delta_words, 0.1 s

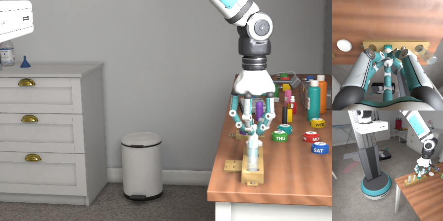R 210 338 1287, 0 100 0, -89 0 -45, 20, tips 0 -16 145, 16 -5 146, 11 15 146, -11 15 146, -17 -5 146. Base. Camera 433, -1 22 98, 100 2 0

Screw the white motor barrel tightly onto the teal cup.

R left 1 down 1 ccw 1 close 14t500505497i492502496m495493496r505494496l508503496 B500500500
